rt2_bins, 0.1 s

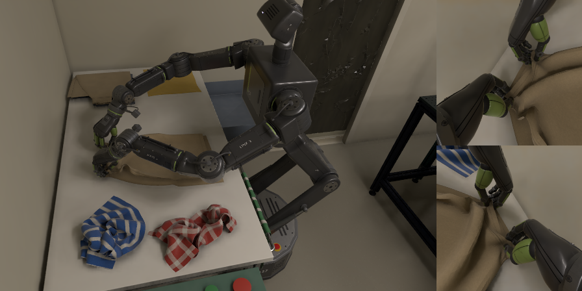R 664 -72 817, 2 1 -100, 82 58 2, 0, tips 19 46 120, 23 61 125, 4 58 124, -13 57 122, -28 57 109. L 662 63 817, 2 -1 -100, -87 50 -2, 0, tips 18 -51 119, 23 -62 126, 3 -52 123, -12 -53 122, -28 -54 109. Base. Camera 520 1009 1759, -21 -72 -66, -97 23 6

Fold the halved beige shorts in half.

0 128 128 129 128 128 128 255 128 128 128 128 128 128 128 128 128 128 128 128 128 128 128 128 128 128 128 128 128 255 128 128 128 128 128 128 128 128 128 128 128 128 128 128 128 128 128 128
